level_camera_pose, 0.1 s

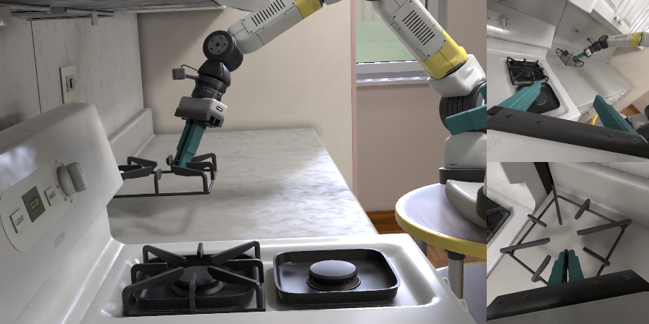R -144 282 1387, -38 86 -34, -67 0 74, 6. L 307 124 898, -66 35 66, 62 -24 75, 110. Camera 1307, -1 20 98, 100 5 0
R464571597462586466433500574006 L577531475434535566562476575110

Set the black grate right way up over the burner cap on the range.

R464569596462586466433500574000
